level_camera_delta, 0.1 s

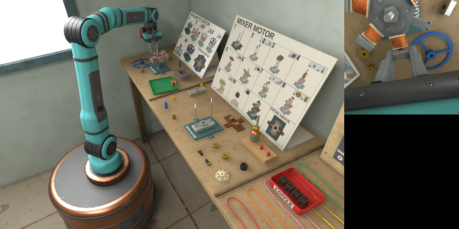R -163 697 1539, 0 100 0, -91 0 -42, 28. Camera 802, -4 63 78, 100 7 0

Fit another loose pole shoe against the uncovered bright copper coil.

R500506500500500500473
